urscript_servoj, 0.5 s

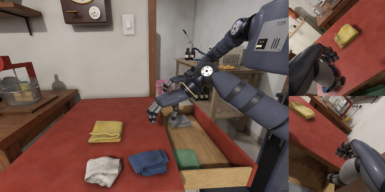R joints 7 59 -47 132 -13 -61 74, 449 -226 884, 38 0 -93, 93 2 37, 58, tips 15 10 124, 21 83 125, 4 83 126, -13 84 122, -27 85 109. L joints 23 19 -34 111 4 -79 34, 555 114 902, 17 -1 -99, -98 8 -17, 49, tips 15 -15 124, 21 -79 125, 4 -80 125, -12 -80 121, -28 -82 109. Torso joints 733. Base. Camera 625 548 1161, -1 -94 -35, -100 2 -3
servoj([0.1306, 1.0320, -0.8121, 2.3089, -0.2251, -1.0676, 1.2920]) # right
rq_move(101) # right
set_thumb([0.015, 0.010, 0.124]) # right
set_index([0.021, 0.083, 0.125]) # right
set_middle([0.004, 0.083, 0.126]) # right
set_ring([-0.013, 0.084, 0.122]) # right
set_little([-0.027, 0.085, 0.109]) # right
servoj([0.3954, 0.3396, -0.5853, 1.9444, 0.0735, -1.3791, 0.6006]) # left
rq_move(125) # left
set_thumb([0.015, -0.015, 0.124]) # left
set_index([0.021, -0.079, 0.125]) # left
set_middle([0.004, -0.080, 0.125]) # left
set_ring([-0.012, -0.080, 0.121]) # left
set_little([-0.028, -0.082, 0.109]) # left
set_torso([0.733])
set_base([0.000, 0.000, 0.0000])

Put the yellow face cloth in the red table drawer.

servoj([0.1305, 1.0311, -0.8124, 2.3072, -0.2256, -1.0663, 1.2921]) # right
servoj([0.5785, 0.2099, -0.6076, 1.6021, 0.0638, -1.2617, 0.5799]) # left
rq_move(160) # left
set_thumb([0.015, -0.022, 0.124]) # left
set_index([0.021, -0.073, 0.125]) # left
set_middle([0.004, -0.075, 0.125]) # left
set_ring([-0.012, -0.074, 0.121]) # left
set_little([-0.028, -0.076, 0.109]) # left
